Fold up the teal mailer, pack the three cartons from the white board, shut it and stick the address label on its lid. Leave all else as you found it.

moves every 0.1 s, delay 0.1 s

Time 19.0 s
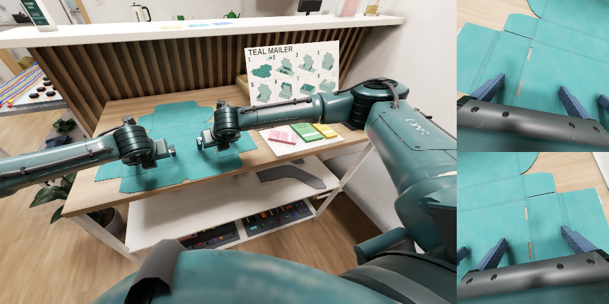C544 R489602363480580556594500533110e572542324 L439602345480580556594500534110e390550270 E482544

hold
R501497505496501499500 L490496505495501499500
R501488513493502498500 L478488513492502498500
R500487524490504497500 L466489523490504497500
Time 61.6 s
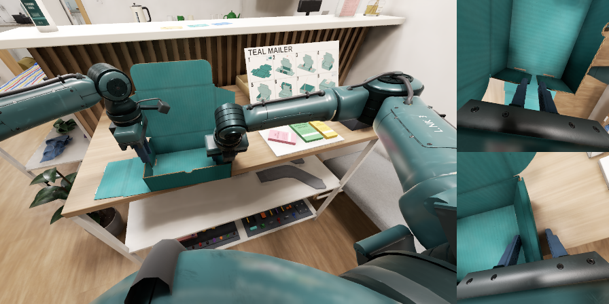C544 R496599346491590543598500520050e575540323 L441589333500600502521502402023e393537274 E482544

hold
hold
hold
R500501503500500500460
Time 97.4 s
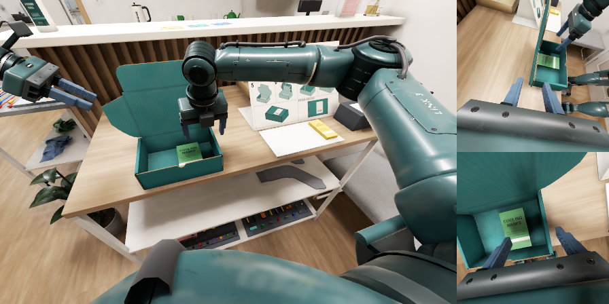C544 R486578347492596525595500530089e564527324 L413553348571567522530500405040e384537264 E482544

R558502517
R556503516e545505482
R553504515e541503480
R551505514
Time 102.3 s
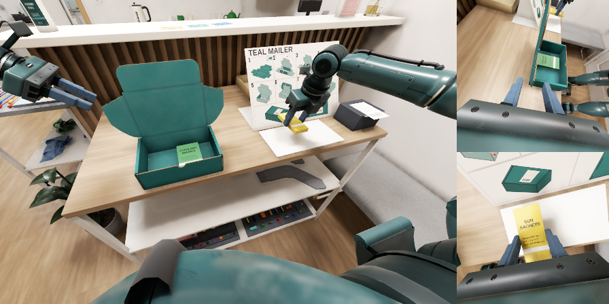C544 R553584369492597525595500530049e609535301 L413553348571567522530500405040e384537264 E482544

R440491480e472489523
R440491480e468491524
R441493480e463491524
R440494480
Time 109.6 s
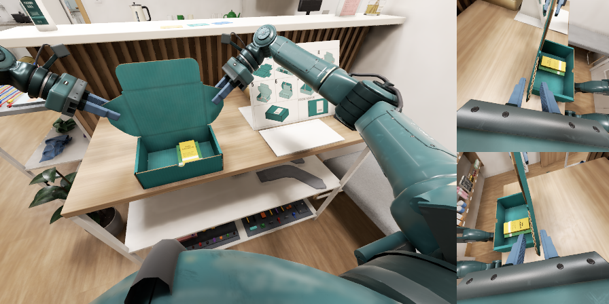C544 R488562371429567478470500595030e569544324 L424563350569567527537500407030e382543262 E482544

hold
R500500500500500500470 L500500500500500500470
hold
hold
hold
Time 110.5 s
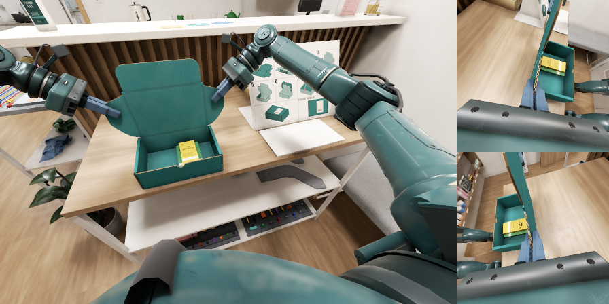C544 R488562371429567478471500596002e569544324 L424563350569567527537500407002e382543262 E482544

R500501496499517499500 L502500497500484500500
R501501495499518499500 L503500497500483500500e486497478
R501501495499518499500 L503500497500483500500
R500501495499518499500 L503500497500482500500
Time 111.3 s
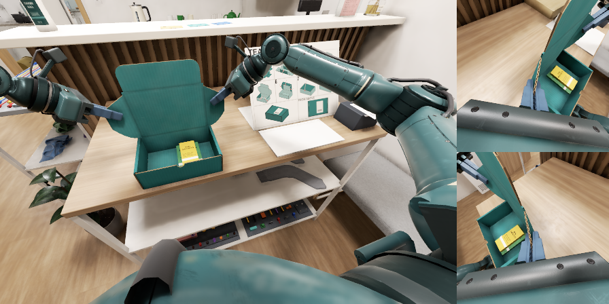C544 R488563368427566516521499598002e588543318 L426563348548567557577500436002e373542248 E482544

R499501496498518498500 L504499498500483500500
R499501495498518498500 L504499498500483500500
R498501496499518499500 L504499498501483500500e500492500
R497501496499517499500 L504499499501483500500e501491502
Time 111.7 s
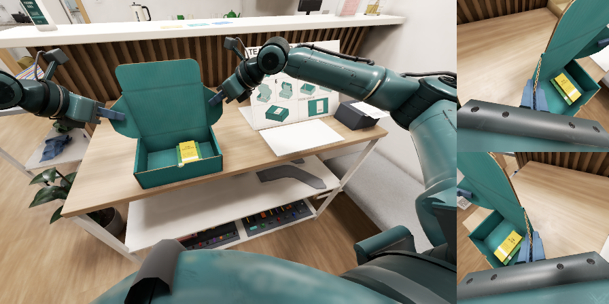C544 R487562366434566535547500588002e591539316 L427563347532567567591500458002e372539246 E482544

R497501496498517498500 L504499499500483500500
R497501497498518498500 L505500500500484500500
R497501497499518499500 L505500500501483500500
R497501496499518499500 L505500500501483500500
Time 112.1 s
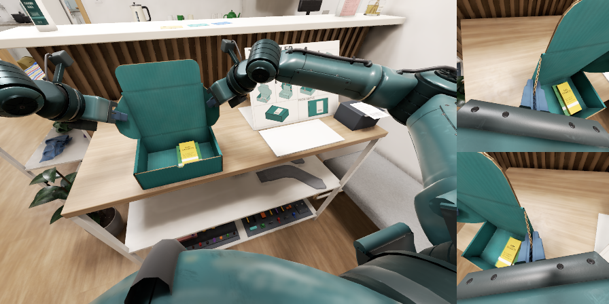C544 R486563364446566551568500573002e589536317 L429563346513568573598500482002e373536248 E482544

R496501497498518499500 L505499501500483500500
R496501498498518499500 L504499501500484500500
R495502498498518499500 L504499501501484500500
R495501497499518499500 L504499501501483500500e513495519
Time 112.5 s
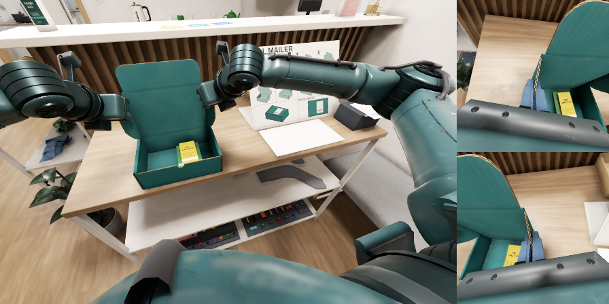C544 R485562363461566564586500552002e582535320 L431563346494568574600500508002e377535255 E482544

R496501497499517499500 L505499502501483501500e516492521
R496501497498517499500e472494507 L505499502501483501500
R497503495502514501500e480497505 L505501498504487501500
R500505492508507503500e494503502 L504503493510494503500
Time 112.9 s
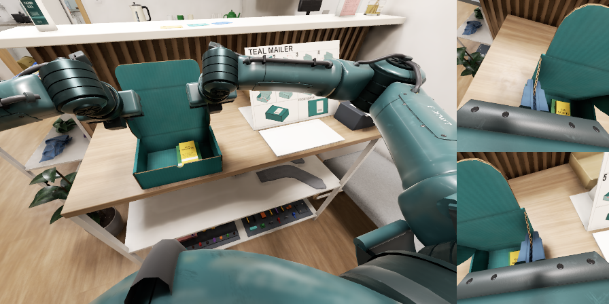C544 R483562362479566573596500528002e571533324 L432563346476567570594500533002e384532264 E482544

R502507488513501504500e505509500 L505506489515499505500
R504508488514500504500e504509499 L505507488516500506500
R503509488515500505500 L505508489516500506500
R503510489514500505500 L505508490516501506500
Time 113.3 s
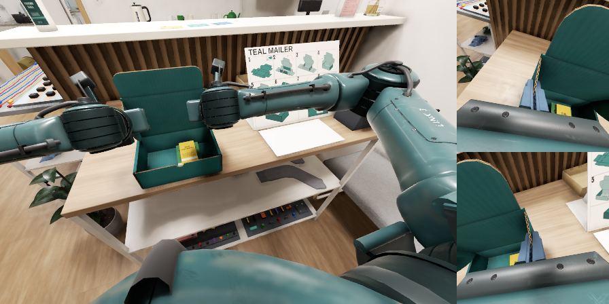C544 R485564358477547585597501525002e571535324 L434565342469548582593498536002e383535264 E482544

R503511490514500504500 L504509490515501506500
R503512490514500504500 L504510490515501506500
R503512490515500504500e498511501 L504511491515501506500e503515503
R503513491515500505500e494517500 L504511491515500506500e504515504
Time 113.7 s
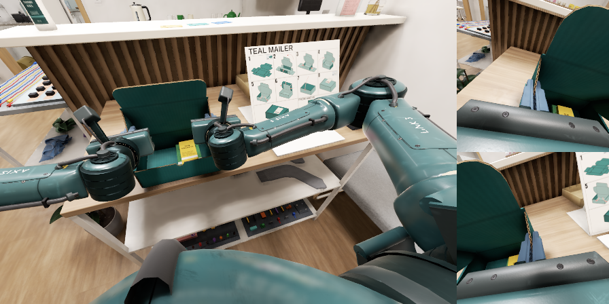C544 R486567353475523594597503525002e571542324 L435568337467524591594497535002e383542264 E482544

R502514491515500505500 L504512491515500506500e506517505
R502514492515500504500 L504513492516500505500e507520505
R501511493511500503500 L503510495512500504500e505514504
L502505498
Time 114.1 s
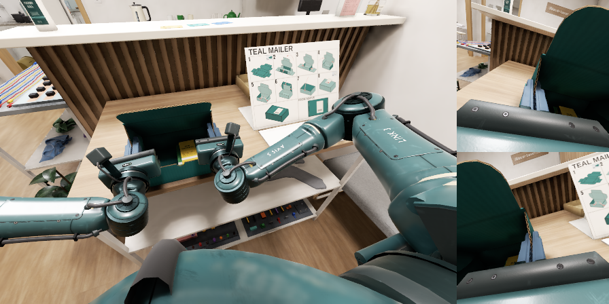C544 R487573350474497596596504526002e567551324 L437574333466497594594495534002e386551266 E482544

R499503499500500500500
hold
hold
L501501501499501501540
L501500501499501501540
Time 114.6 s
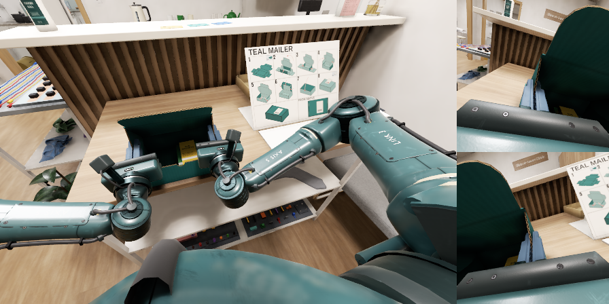C544 R487573349474496596596505526002e567551324 L437574333465496594594495534002e386552266 E482544

L501500501500500501540
R500503500 L500500500500499500538
L499501500
hold
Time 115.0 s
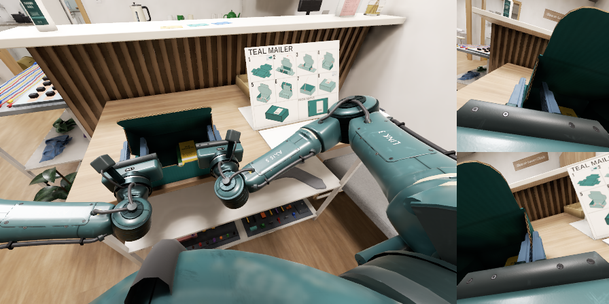C544 R487573349474496596596504527002e567551324 L437574333466496594594496534034e386552266 E482544

hold
hold
L503501489501501502500
L509501469504504504500
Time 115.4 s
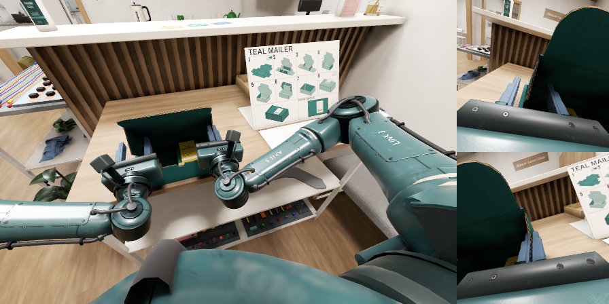C544 R487573349474496596596504527002e567551324 L437574333466496594594496534050e386552266 E482544

L501501461503504504500e486520477
L479499469499502502500e472513458
L465494484493503500500e465488449
L466487499486505498500e467467450
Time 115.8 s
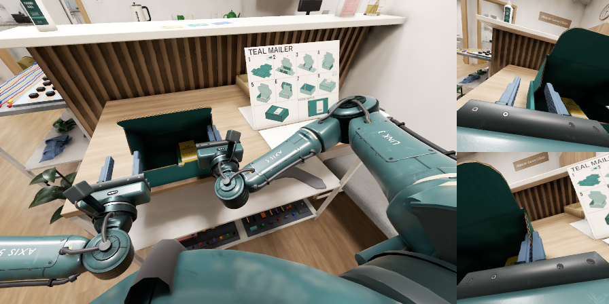C544 R487573349474496596596504527002e567551324 L433574319471495595596500529050e380557256 E482544

L475483511480507497500e474458456
L483481517477509496500e484458465
Re500499500 L490479518477510496500e491460472
L493479517477510496500
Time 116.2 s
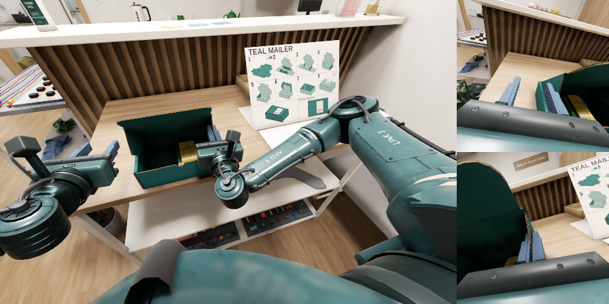C544 R487573349474496596596504527002e567551324 L423567324482524595598503518050e369541238 E482544

L497478516477512497500
L501476514478514499500
L506475511479516501500
L511474509480517502500
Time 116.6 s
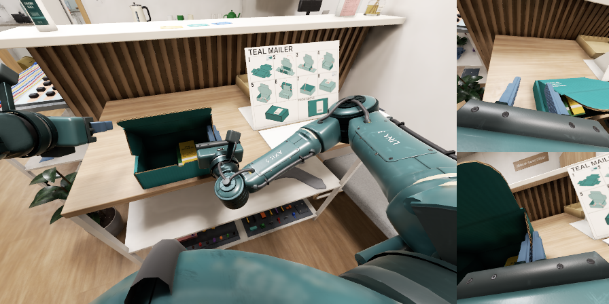C544 R487573349474496596596504527002e567551324 L423557331500553585600503498050e368527232 E482544

L515474507481519503500
L518475506482520504500
L521476504483521506500
L524479503484521508500
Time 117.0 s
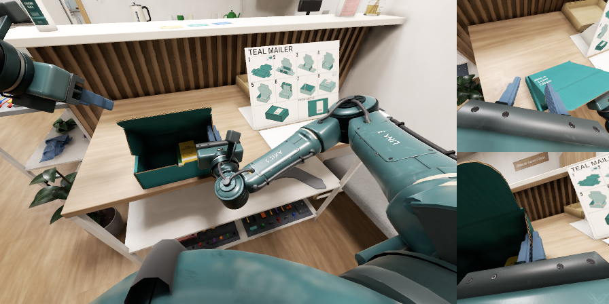C544 R487573349474496596596504527002e566551324 L429545334517574564595504469050e373516238 E482544

L526484504486521509500
L527489504488520511500e527481532
L528496505491519514500e529481530
L530501505495518516500
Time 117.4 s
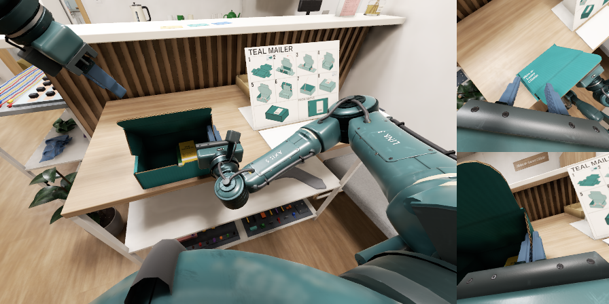C544 R487573349474496596596504527002e567551324 L441538335522588542580509441050e383508252 E482544

L531507506497516517500
L532509506498516517500
L532510506499516517500
L532509506499516518500
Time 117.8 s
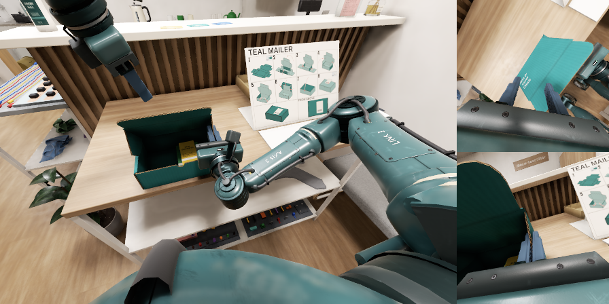C544 R487573349474496596596504527002e566551324 L454541337509594534559523422050e396502264 E482544

L532509507499516518500e540490520
L532509507499516517500e541491518
L524507505499512513500
L512504503500506507500
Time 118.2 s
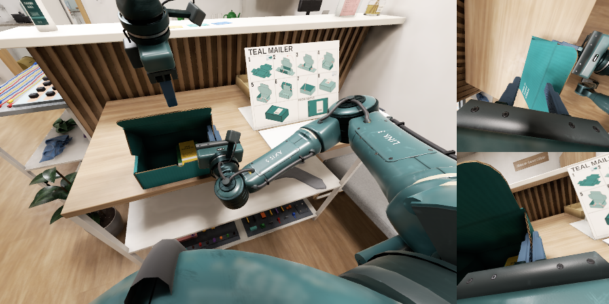C544 R487573349473496596596504527002e566551324 L468545340492594532531533411050e413499273 E482544

L502501501
hold
hold
hold
L501507491
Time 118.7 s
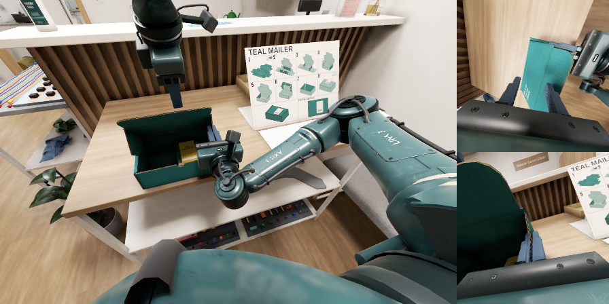C544 R487573349474496596596504527002e566551324 L469546340490594533528535410050e417498274 E482544

L503515483
L504521482500499500500
L504524486
L502528492
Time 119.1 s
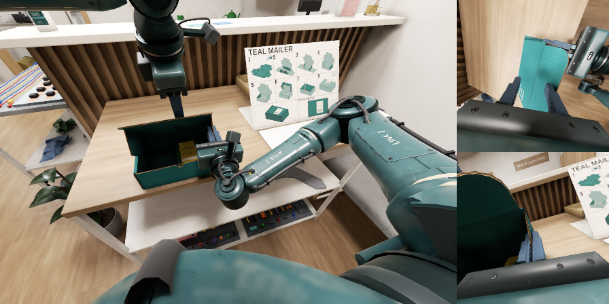C544 R487574349473495596596504527002e566552324 L471552334489594534529535411049e414499274 E482544

L500530497e498509504
L498530505e500510506
L497526509e501511507
L498512505e500506504
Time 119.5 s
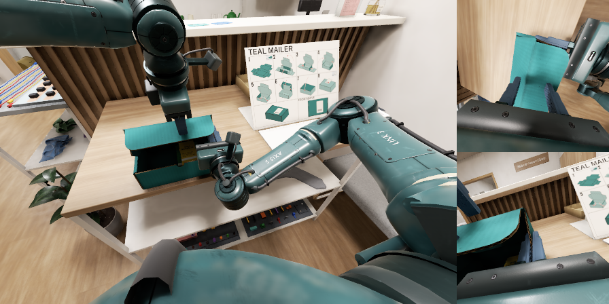C544 R487574349473495596596504527002e566551324 L471561334489594533529535411050e413502275 E482544

L500499498e500499499
L501496497e500497498
L500499499e500499499
hold
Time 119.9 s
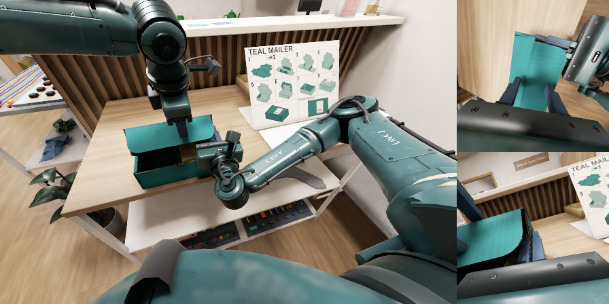C544 R487573349473496596596504527002e566551324 L471562334489594533529535411050e414502276 E482544

hold
R500501501498500499528
hold
R500500501499500500500
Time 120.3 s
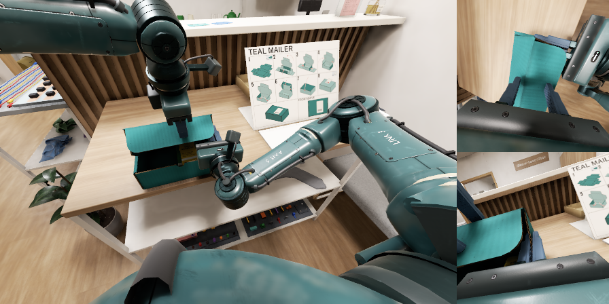C544 R487574349473496596596504527005e567551324 L471562334489594533529535411050e414502276 E482544

hold
hold
hold
R503501488499499499500
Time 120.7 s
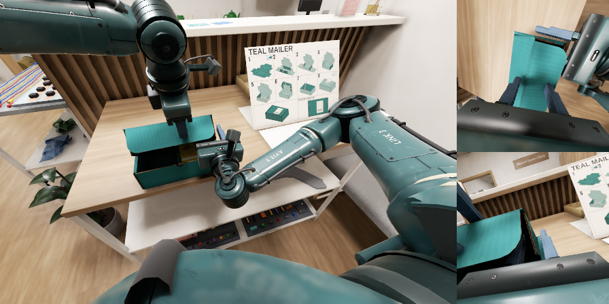C544 R487573349473497596596504527030e567551324 L471562334489594533529534411050e414502276 E482544

R510501467498497497500
R523501466497497496500e522511493
R537500486494498496500e545500487
R539500511490498498500e558485481
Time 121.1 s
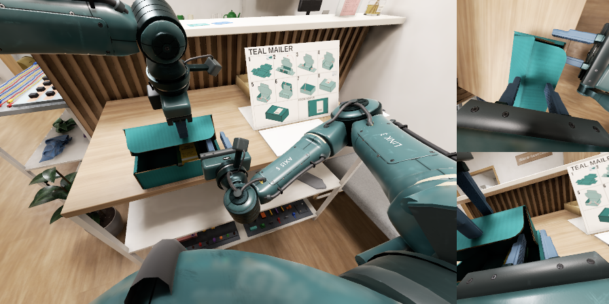C544 R492574339470501595595501530030e571554323 L471562334490594533529534411050e414502276 E482544

R528499525483498501500e556475479
R514499531477497504500e545473479
R503499531475496506500e532474483
R498500530474496507500e522478487
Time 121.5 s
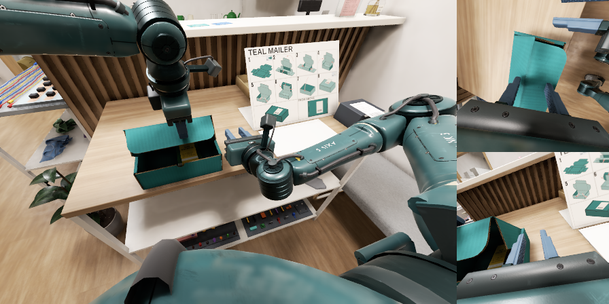C544 R504574347467522592594509532030e593545314 L471563334489594533529534411050e413503276 E482544

R495501529474495507500e515481489 Le500499500
R493503527475493508500e509484492
R491506525475492509500
R488508523476490509500
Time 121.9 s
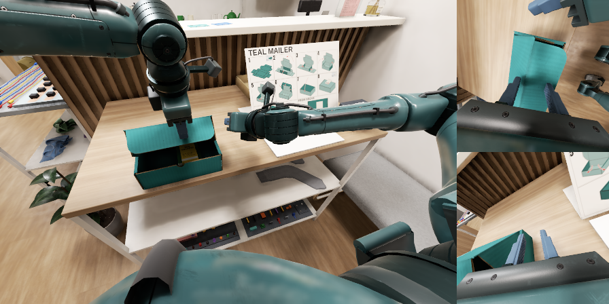C544 R502575360456550575590531531030e600537310 L471563334489594533529534411050e414502276 E482544

R486510521477489509500
R485512519478489509500e487500509
R485512519479489509500e484514512
R483512518480489510500e482523513
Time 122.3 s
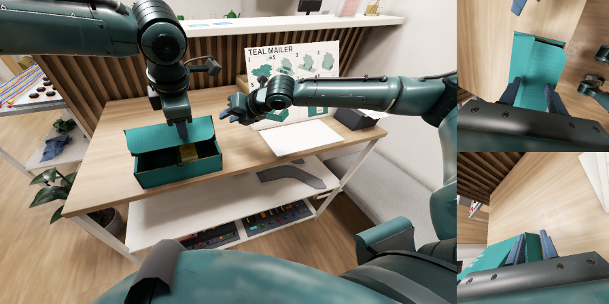C544 R497578370440564547579553530030e597534312 L471562334489594533529534411050e414502276 E482544

R483514517479488511500e475526515
R479514515479487511500e466529517
R472514511481488510500
R464515503484489509500
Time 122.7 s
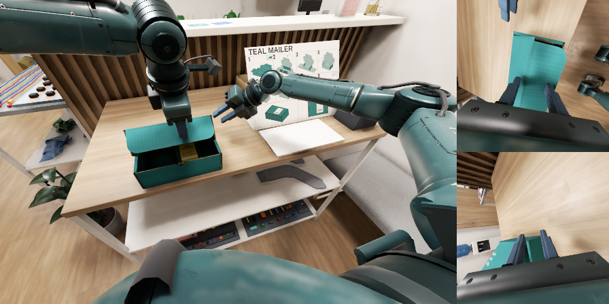C544 R489583377424563516565572523030e586545318 L470562334489594533529534411050e414502276 E482544

R456516494489492507500
R455516487493494505500
R465513482496496504500
R479508482498498502500e493506500
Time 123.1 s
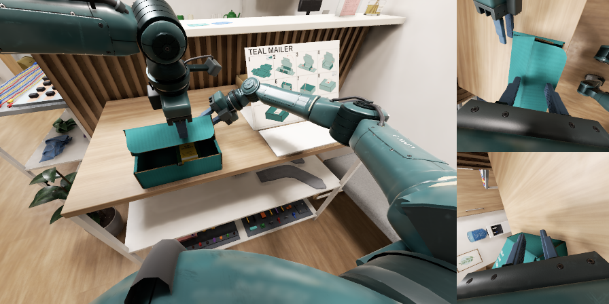C544 R472590376417556494554582517030e567554323 L471562334489594533529534411050e414502276 E482544

R491504490499499501500e499500500
hold
hold
hold
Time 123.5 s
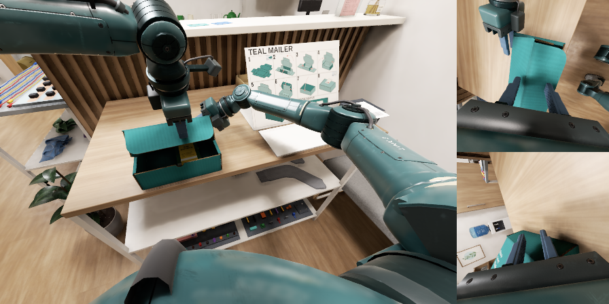C544 R466592371416554491552584517030e565556323 L470562334489594533529534410050e414502276 E482544

L499509502
L498518503500499500500
L497523505
L496523507
